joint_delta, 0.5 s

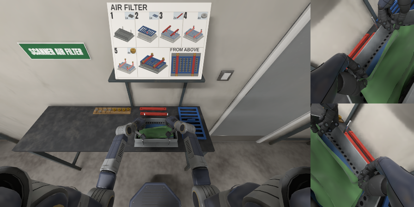R joints -23 10 21 73 24 -41 -38, 534 -100 47, 16 8 -98, 88 44 18, 1, tips 14 50 122, 21 63 126, 4 68 124, -13 61 122, -28 63 109. L joints -10 7 4 76 23 -40 -33, 520 93 47, 16 -8 -98, -88 44 -18, 1, tips 14 -43 123, 22 -54 126, 4 -65 124, -12 -54 122, -28 -56 109. Torso joints 791. Base. Head 0 49. Camera 112 0 789, 66 0 -75, 0 -100 0

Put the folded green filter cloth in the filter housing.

R495489499491507537505499t502510496i499491497m500500500r500500500l500500500 L497495499479509544498499t502488495i498513495m500500500r500500500l500499500 B500500500
